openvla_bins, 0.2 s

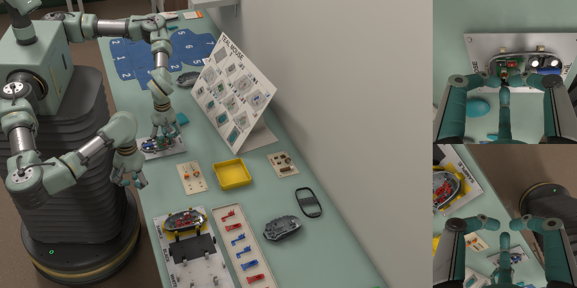R -258 122 1361, -1 71 70, -75 -47 47, 17, tips 0 -17 132, 14 8 133, -14 8 133. L -192 -27 1655, -1 70 71, -67 53 -53, 12, tips 0 15 132, 13 -9 132, -10 -6 130. Base. Camera 1175, 1 -71 -70

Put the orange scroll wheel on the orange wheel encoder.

157 114 143 128 154 154 32 128 128 128 128 128 128 128 128 128 125 97 122 128 123 123 25 128 128 128 129 129 128 127 128 129 128 128 128
